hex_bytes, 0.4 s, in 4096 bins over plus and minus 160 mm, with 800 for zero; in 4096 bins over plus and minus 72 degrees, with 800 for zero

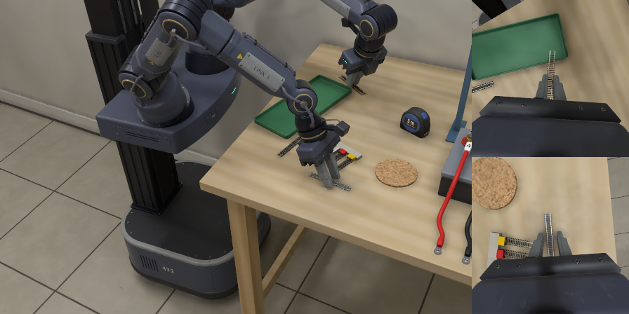R 153 919 982, 30 93 -22, -58 0 -81, 26. L 247 837 1277, -16 93 34, 90 0 43, 10. Camera 1714, -5 65 76, 100 8 0

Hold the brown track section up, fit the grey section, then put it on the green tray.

80D8087E28027FC801E1E800800800800800800FF7
